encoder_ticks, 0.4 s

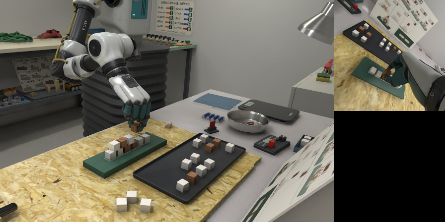R joints 18 31 106 33 -80 1, 517 -360 94, 0 0 -100, 99 14 0, 7, tips 15 32 124, 16 61 126, 7 45 63, -10 43 56, -22 42 51. Torso joints 297. Base. Camera 1059 -803 399, -65 67 -35, 70 71 6
2249,2400,3251,2425,1140,2058,7,15,32,124,16,61,126,7,45,63,-10,43,56,-22,42,51,297,0,0,2048

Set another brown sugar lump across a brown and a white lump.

2238,2389,3231,2415,1166,2044,0,15,38,123,16,54,123,7,45,63,-10,43,57,-22,42,51,297,0,0,2048
